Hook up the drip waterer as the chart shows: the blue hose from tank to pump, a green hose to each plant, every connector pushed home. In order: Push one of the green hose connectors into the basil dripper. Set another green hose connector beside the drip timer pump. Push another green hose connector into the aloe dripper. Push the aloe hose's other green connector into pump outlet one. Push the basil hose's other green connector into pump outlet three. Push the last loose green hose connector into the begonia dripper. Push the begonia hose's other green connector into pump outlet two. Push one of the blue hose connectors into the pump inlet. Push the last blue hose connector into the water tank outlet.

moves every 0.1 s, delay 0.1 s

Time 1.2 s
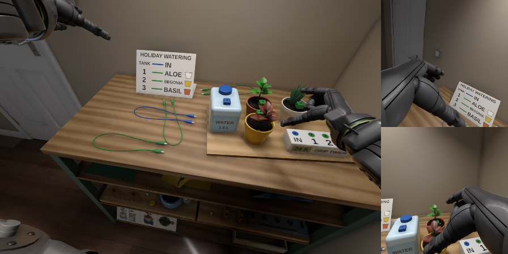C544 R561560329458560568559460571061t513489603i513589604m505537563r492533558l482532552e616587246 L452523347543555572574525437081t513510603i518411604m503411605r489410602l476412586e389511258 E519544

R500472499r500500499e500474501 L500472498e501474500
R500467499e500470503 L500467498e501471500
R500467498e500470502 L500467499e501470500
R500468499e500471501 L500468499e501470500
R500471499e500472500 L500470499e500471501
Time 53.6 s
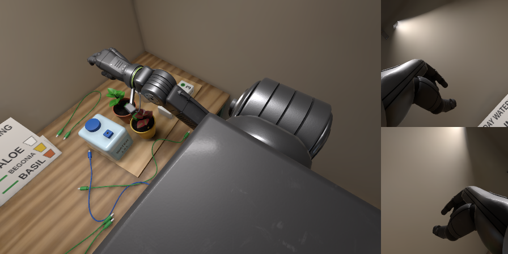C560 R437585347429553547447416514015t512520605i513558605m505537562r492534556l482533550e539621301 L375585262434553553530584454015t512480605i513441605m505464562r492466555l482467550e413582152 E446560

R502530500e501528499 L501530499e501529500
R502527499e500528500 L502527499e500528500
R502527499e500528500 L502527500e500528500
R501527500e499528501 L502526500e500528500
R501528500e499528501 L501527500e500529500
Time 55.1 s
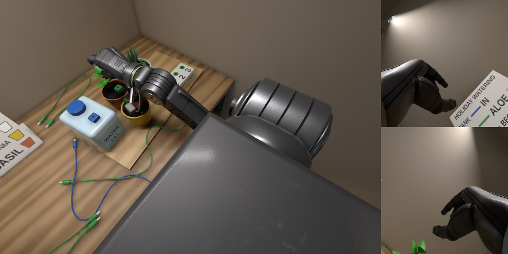C560 R437584347429553547447416514015t512520605i513558605m505537562r492534556l482533550e539621301 L375584262434553553530584454015t512480605i513441605m505464562r492466555l482467550e413582152 E446560

E503499
E519495
E549488
E584480
E614473
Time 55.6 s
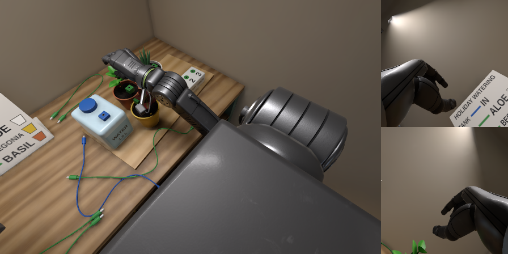C559 R450585353435553554449416520015t512520605i513558605m505537562r492534556l482533550e546622296 L379585275440553560525584451015t512480605i513441605m505464562r492466555l482467550e404582162 E453559

E631469
E634468
E621471
E594478
E558486
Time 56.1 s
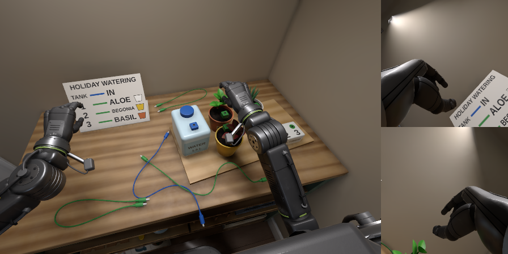C550 R534588357482553583472416547015t512520605i513558605m505537562r492534556l482533550e575624253 L430588340489553584489584446015t512480605i513441605m505464562r492466555l482467550e381585235 E491550

hold
hold
hold
hold
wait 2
L506503501494499505500
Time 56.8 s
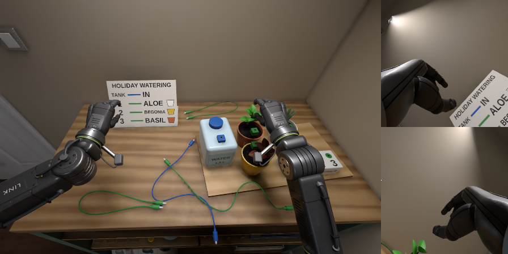C548 R552588351494553585479416551015t512520605i513558605m505537562r492534556l482533550e578625242 L447588349502553585482584448015t512480605i513441605m505464562r492466555l482467550e382586252 E499548

L512507503489499510500
L518510504484500514500
L520512505482501516500
L520512504482503516500
L520512504482505516500
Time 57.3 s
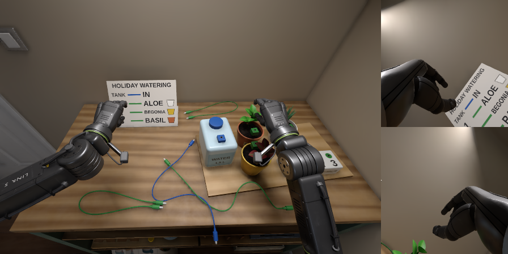C548 R552588351494553585479416551015t512520605i513558605m505537562r492534556l482533550e578625242 L450592350494564577472573437015t512480605i513441605m505464562r492466555l482467550e385586258 E499548

L520512504482507516500
L520512504482508516500
L520512504483510515500
L520512504483511514500
L520512504484513514500
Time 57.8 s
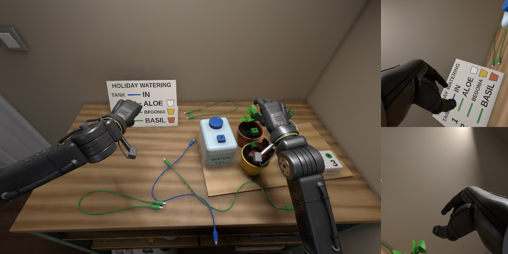C548 R552588351494553585479416551015t512520605i513558605m505537562r492534556l482533550e578625242 L458598352484578560453547425015t512480605i513441605m505464562r492466555l482467550e389584270 E499548

L520513504485514513500
L519513505486516512500
L519513505486517511500
L519513504487518511500
L519513504488519510500
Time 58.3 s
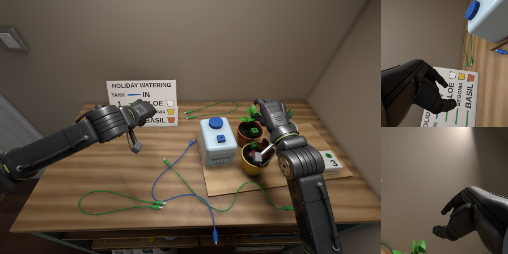C548 R552588351494553585479416551015t512520605i513558605m505537562r492534556l482533550e577625242 L466603354479586546432521430015t512480605i513441605m505464562r492466555l482467550e394580280 E499548

L519513504489520509500e513489519
L519513504490521508500e513489518
L518513504491522507500
L519514504492522506500
L519514504493523505500
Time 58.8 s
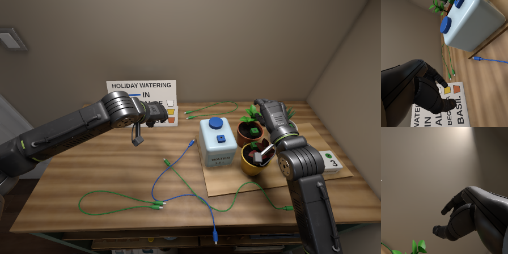C548 R552588351494553585479416551015t512520605i513558605m505537562r492534556l482533550e577625242 L473610355479590538414501450015t512480605i513441605m505464562r492466555l482467550e400577288 E499547

L519515504494523503500
L519514504495524502500
L519515504496524501500
L519515504498524501500
L519516504499524500500
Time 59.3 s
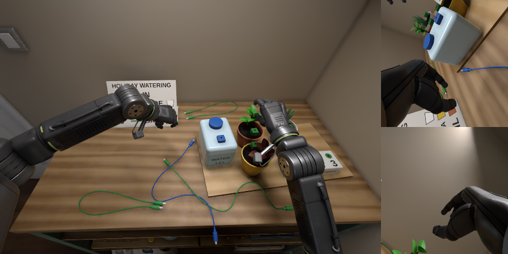C548 R552588351494553585479416551015t512520605i513558605m505537562r492534556l482533550e577625242 L481616357486592536402493480015t512480605i513441605m505464562r492466555l482467550e406576293 E499548

L520516504501524499500
L520516504502524498500
L520517503503524496500
L520518503504524495500
L520519504506523494500
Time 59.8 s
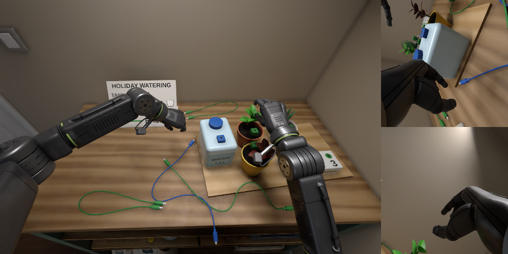C548 R552588351494553585479416551015t512520605i513558605m505537562r492534556l482533550e577625241 L489623360500592539401494514015t512480605i513441605m505464562r492466555l482467550e414579297 E499548

L520519504508523494500
L519520503509521493500
L518522503511520493500
L515524502510516493500
L512524502509513494500
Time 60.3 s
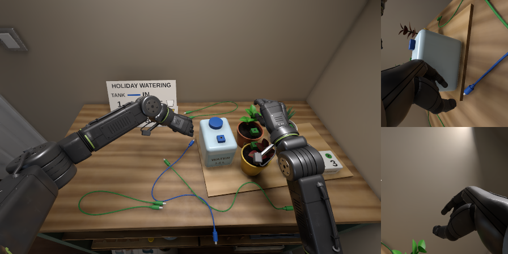C548 R552588351494553585479416551015t512520605i513558605m505537562r492534556l482533550e577625241 L498631362521587544410499543015t512480605i513441605m505464562r492466555l482467550e422586297 E499548

L508517500
hold
hold
L499500499501500500500
L499500499
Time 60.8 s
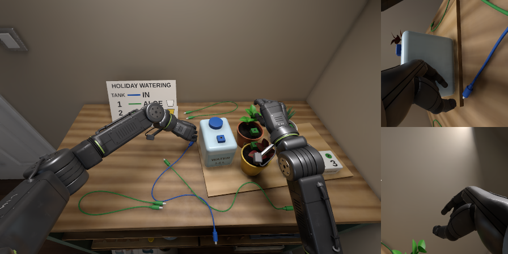C548 R552588351494553585479416551015t512520605i513558605m505537562r492534556l482533550e577625241 L501637362531582548415500553015t512480605i513441605m505464562r492466555l482467550e427591297 E499548

hold
hold
L500509499500499500500
L500518500
L500523500500499500500e508506499
L500521499
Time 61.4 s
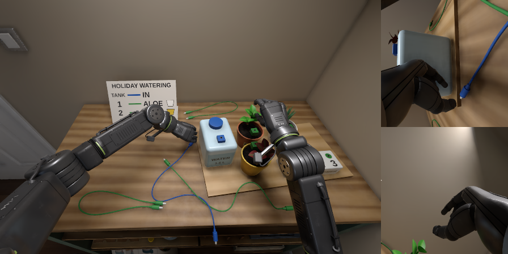C548 R552588351494553585479416551015t512520605i513558605m505537562r492534556l482533550e577625241 L501640363530582548415500553015t512480605i513441605m505464562r492466555l482467550e427592296 E499548

L500518499
L499515499
L499513499
L499510499
hold
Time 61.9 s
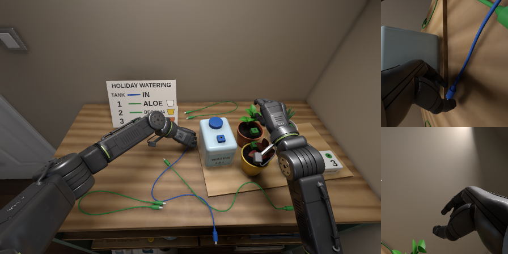C548 R552588351494553585479416551015t512520605i513558605m505537562r492534556l482533550e577625242 L501647363530582549415500553015t512480605i513441605m505464562r492466555l482467550e430594296 E499548

L500502499
Lt501500500
Lt501494500i500505500
Li501510500
Li500505500
Lt501494500i501507500
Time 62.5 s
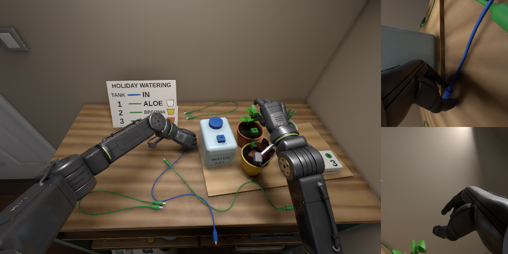C548 R552588351494553585479416551015t512520605i513558605m505537562r492534556l482533550e577625242 L501648363530582549415500552011t512477605i512444606m505464562r492466555l482467550e430594296 E499548

Lt501495500
Lt501489497i502514496m500500499r500500499
Lt503478491i505525489m500500497r500500497l501500498
Lt501486495i503518494
L499499499t501485495i503518494m500500497
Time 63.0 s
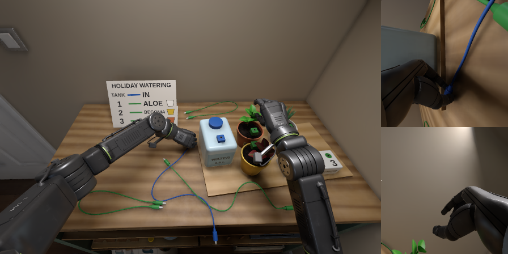C548 R552588351494553585479416551015t512520605i513558605m505537562r492534556l482533550e577625242 L501648363530582549415500553001t513470604i513449606m505464561r492466554l482467549e430594296 E499548

L499496499t502482492i504522491m500500497r500500498l501500498
L499490499t502483493i504521492r500500498
L499483499t502488496i503515495m500500497r500500498l500500498
L500475499t501494498i501508497r500500498l500500498
L500469499t501496499i501505498m500500498
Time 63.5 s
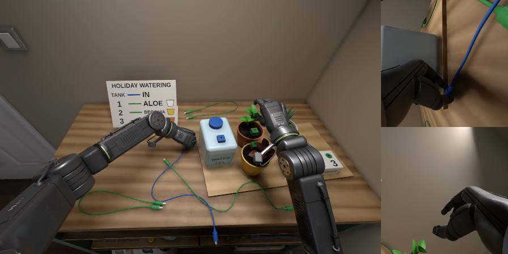C548 R552588351494553585479416551015t512520605i513558605m505537562r492534556l482533550e577625241 L501646363530582549415500552002t512471604i513450606m506463557r492466551l483467546e429593295 E499548

L500471499r500499499l500499499
Lt501494499m500499500l500499500
L499490499t501492498i501507498
Lt501491497i501508498r500499500
Lr500499499l500500499
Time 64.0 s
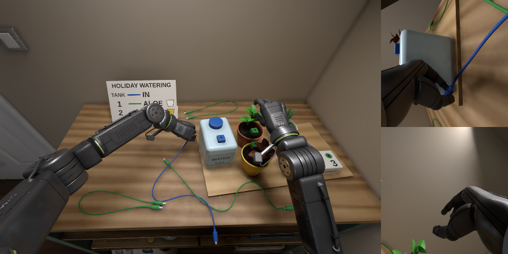C548 R552588351494553585479416551015t512520605i513558605m505537562r492534556l482533550e577625242 L501637363530582549415500552003t513472605i513450606m506463555r492466550l482466545e426590297 E499548

Lm500500499
Lt500493498
L498499499
L490494499500499500500
L479489499500497500500
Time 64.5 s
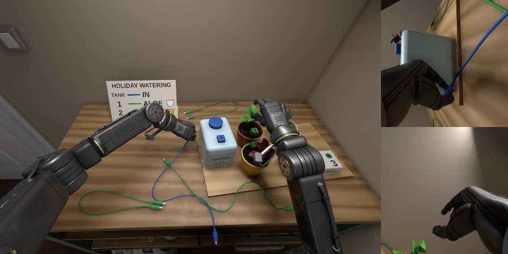C548 R552588351494553585479416551015t512520605i513558605m505537562r492534556l482533550e577625242 L501637363530582549415500552003t513471604i513449606m506463555r492465549l482466544e426590297 E499548

L470484499500491500500i501507498
L465482500500484500500t501493498m500500501e464490488
L464481500500479500500l500500501e461488486
L464481499500476500500r500500501
L465482499500475499500t501492498i501508498
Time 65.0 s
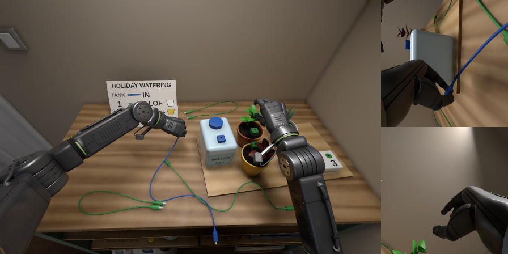C548 R552588351494553585479416551015t512520605i513558605m505537562r492534556l482533550e578625242 L490631363522582553408500540003t513472604i513449606m506463555r492465549l482466544e415587293 E499547

L465484499500475499500t501491497i502510497m500500499r499500500l500500499
L464486500500475499500t501490497i502511496r499499498l500499499
L463489500500474500500t501489497m500500498
L463491500500474500500i502512496l500499499
L463493500500474500500t501486495i502513495
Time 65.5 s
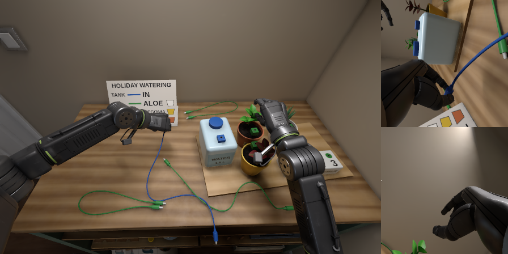C548 R552588351494553585479416551015t512520605i513558605m505537562r492534556l482533550e578625242 L475625364503582557400500505003t513471604i513450606m506463554r491464548l481465544e402583286 E499548

L462496500500474500500i502514495r500500499
L462498500500474500500t501489496i501511496m500500499
L462500501500474500500t501494498i501508498
L462502500500474500500i501507498m500500501r500500501
L462503501501474500500t501491497i501509497
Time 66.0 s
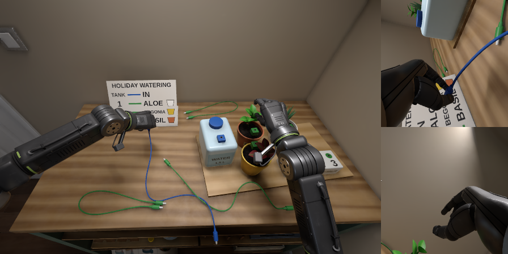C548 R552588351494553585479416551015t512520605i513558605m505537562r492534556l482533550e578625242 L459624364483582554405500470003t513471604i513450606m506463553r491464547l481465543e395583279 E499548

L462504500501474501500t502489497i502511497m500500501l501500500
L462505501500474501500t502488496i502512496m500500499r500500499
L462504501500474501500t502486495i503514495
L462505501500474500500
L462505501500474500500t501488496i502513495
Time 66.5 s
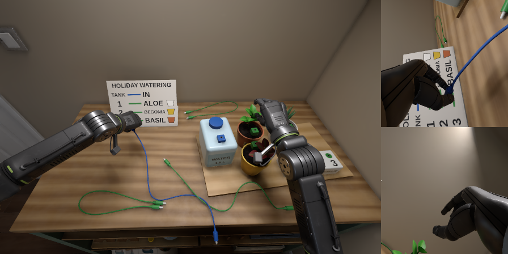C548 R552588351494553585479416551015t512520605i513558605m505537562r492534556l482533550e578625242 L443626364465582545422500438002t513471604i513450606m506463553r491464547l482465543e392585274 E499548

L462504502501474500500
L460503502500475501500
L454501503500479501500t502486496i502514495
L447500503500484501500t502485495i502515494
L440497503500490501500t502487496i502513496
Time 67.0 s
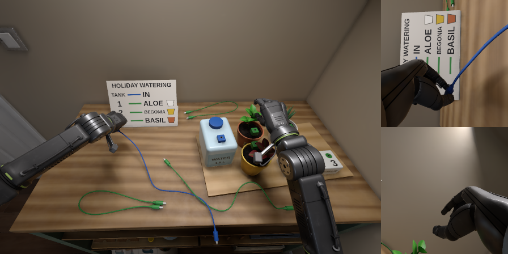C548 R552588351494553585479416551015t512520605i513558605m505537562r492534556l482533550e578625242 L426628365452582530447500415002t513471604i514450606m506463553r491464547l482465543e392587271 E499548

L436493504t501493498i500508497e482480487
L434489505t501495498i500506498m500500501
L434485506t501495499m500500502r500500501l500501501
L435484506t501493498r500501502
L435482507t501489497i501510497r500500501
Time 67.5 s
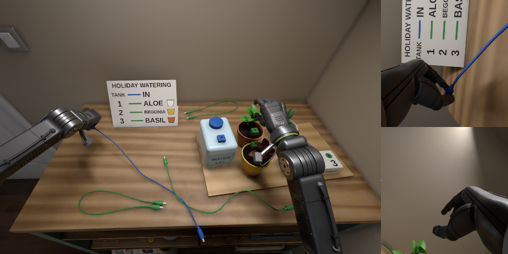C548 R552588351494553585479416551015t512520605i513558605m505537562r492534556l482533550e578625242 L401625367449582525455499411003t513472604i513450606m506463554r491464547l482465543e385580267 E499548

L435482507t502487496i502512496m500500499
L435481507t501486495i502514495r500499499l500499499
L435481507501500500500t501486495
L435481507r500500499
L436481507t501487496m500499499r500500499
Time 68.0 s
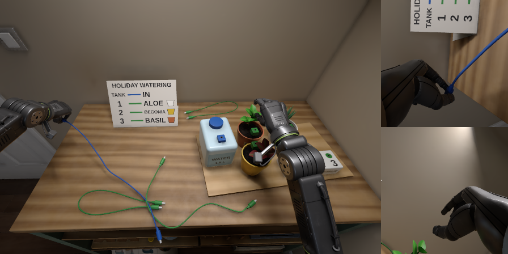C548 R552588351494553585479416551015t512520605i513558605m505537562r492534556l482533550e578625242 L375619370449582525455499411002t514471604i513450606m506463554r491464548l481465543e382573265 E499548

L437482506t501488496
L442483506
L450485505t501488496i502513496
L467490503t501489496
Li502512496
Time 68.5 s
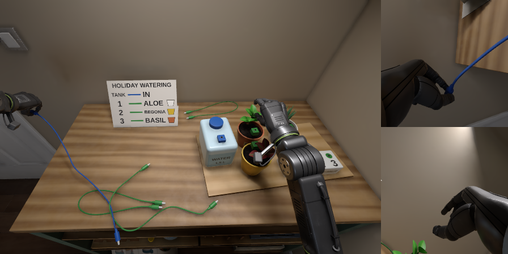C548 R552588351494553585479416551015t512520605i513558605m505537562r492534556l482533550e578625242 L350612373450582526455500411003t513471604i513450606m506462553r491464547l481465543e386571273 E499548

Lt501490497i502511496
Lt500492498i501508497
Lt500495499i501505499m500501501r500500501l501500501
Lm500501502r500501502l501501502
Lt501493498m500501503
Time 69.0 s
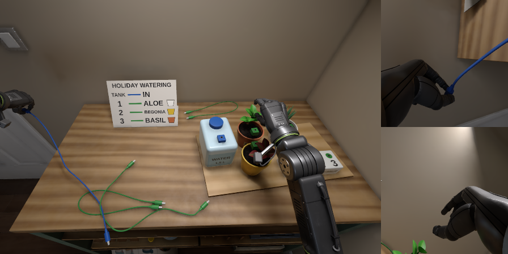C548 R552588351494553585479416551015t512520605i513558605m505537562r492534556l482533550e578625242 L345611374449582526455500411004t513472605i513450606m506462553r491464547l481465543e388570276 E499548

Lt500494498
L503498499
hold
Lt501495499m499500501r500500501l500500501
hold
